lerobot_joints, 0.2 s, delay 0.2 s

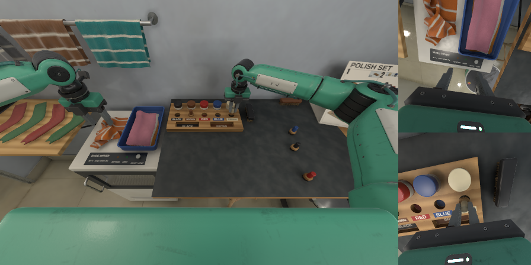R joints 87 34 -92 87 -92 87 -127, 653 -174 914, 0 -1 -100, 0 -100 1, 17. L joints 112 73 -107 119 97 -91 45, 477 382 1009, 0 0 -100, 0 -100 0, 58. Torso joints 606. Base. Head 0 52. Camera 130 1 1390, 61 0 -79, 0 -100 0
{"right_j1.pos": 87.2, "right_j2.pos": 34.1, "right_j3.pos": -92.0, "right_j4.pos": 87.1, "right_j5.pos": -92.2, "right_j6.pos": 86.5, "right_j7.pos": -126.8, "right_grip.pos": 15, "left_j1.pos": 112.3, "left_j2.pos": 73.1, "left_j3.pos": -107.1, "left_j4.pos": 118.9, "left_j5.pos": 97.4, "left_j6.pos": -90.8, "left_j7.pos": 45.0, "left_grip.pos": 52, "t1.pos": 606.5, "forward.pos": 0.0, "left.pos": 0.0, "turn_left.pos": 0.0, "pan.pos": 0.1, "tilt.pos": 51.9}

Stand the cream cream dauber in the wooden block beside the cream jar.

{"right_j1.pos": 86.3, "right_j2.pos": 34.1, "right_j3.pos": -92.4, "right_j4.pos": 87.0, "right_j5.pos": -93.0, "right_j6.pos": 85.6, "right_j7.pos": -126.8, "right_grip.pos": 11, "left_j1.pos": 112.3, "left_j2.pos": 73.1, "left_j3.pos": -107.1, "left_j4.pos": 118.9, "left_j5.pos": 97.4, "left_j6.pos": -90.8, "left_j7.pos": 45.0, "left_grip.pos": 52, "t1.pos": 606.5, "forward.pos": 0.0, "left.pos": 0.0, "turn_left.pos": 0.0, "pan.pos": 0.2, "tilt.pos": 51.9}
